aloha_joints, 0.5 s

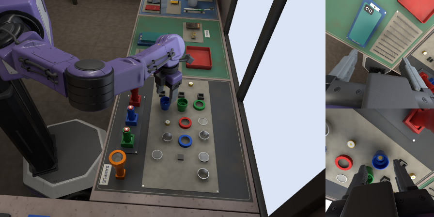R joints 110 62 58 108 69 88 -6, 482 -293 75, 0 0 -100, -39 92 0, 58. L joints 137 -3 25 70 8 -83 50, 581 82 230, 0 0 -100, 0 -100 0, 94. Torso joints 682. Base. Camera 224 -873 722, 26 60 -75, 94 -35 4
[2.386, -0.049, 0.444, 1.216, 0.133, -1.448, 0.879, 1.00, 1.926, 1.078, 1.009, 1.884, 1.205, 1.529, -0.097, 0.62, 0.682, 0.000, 0.000, 0.000]

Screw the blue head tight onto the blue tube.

[2.387, -0.049, 0.444, 1.217, 0.133, -1.447, 0.879, 1.00, 1.842, 1.050, 0.993, 1.853, 1.199, 1.436, -0.054, 0.62, 0.682, 0.000, 0.000, 0.000]
